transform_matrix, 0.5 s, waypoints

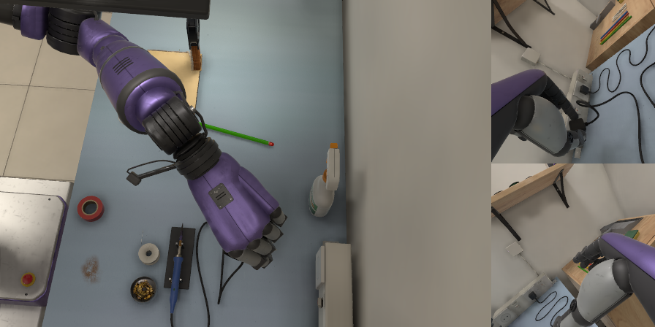R 711 -511 216, 75 56 -36, 62 -78 7, 168, tips 26 -19 216, 37 182 218, 7 183 219, -22 184 213, -49 181 180. L 1021 -120 139, 44 -4 -90, -48 84 -27, 13, tips 27 -54 217, 28 -109 219, 11 -78 109, -18 -74 98, -39 -73 89. Camera 991 -409 1196, -1 42 -91, 100 6 2
right matrix: 0.247 0.617 0.748 0.711 0.273 -0.784 0.557 -0.511 0.930 0.067 -0.362 0.216; gripper: 0.168; thumb: 0.026 -0.019 0.216; index: 0.037 0.182 0.218; middle: 0.007 0.183 0.219; ring: -0.022 0.184 0.213; little: -0.049 0.181 0.180
left matrix: -0.764 -0.475 0.436 1.021 -0.544 0.838 -0.040 -0.120 -0.347 -0.268 -0.899 0.139; gripper: 0.013; thumb: 0.027 -0.054 0.217; index: 0.028 -0.109 0.219; middle: 0.011 -0.078 0.109; ring: -0.018 -0.074 0.098; little: -0.039 -0.073 0.089

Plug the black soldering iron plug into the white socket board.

right matrix: 0.246 0.617 0.748 0.711 0.273 -0.784 0.558 -0.511 0.930 0.067 -0.361 0.216; thumb: 0.026 -0.018 0.216
left matrix: -0.666 -0.100 0.740 1.073 -0.148 0.989 0.000 -0.136 -0.731 -0.110 -0.673 0.124; gripper: 0.000; thumb: 0.032 -0.092 0.203; index: 0.034 -0.071 0.204; ring: -0.018 -0.075 0.098; little: -0.037 -0.072 0.090
